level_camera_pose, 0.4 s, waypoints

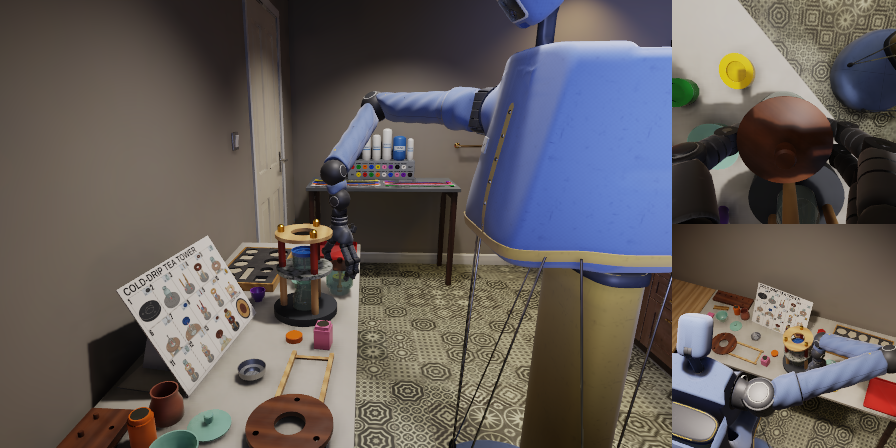R 9 575 1407, 0 100 0, 66 0 -76, 90, tips 0 -58 176, 15 55 178, -15 53 178. Base. Camera 661, 0 27 96, 100 1 0
R502644602500600500566500424090t500500500i500500500m500500500 B500500500

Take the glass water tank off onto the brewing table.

R502644602500600500566500424103t500491500i500509500m500510500
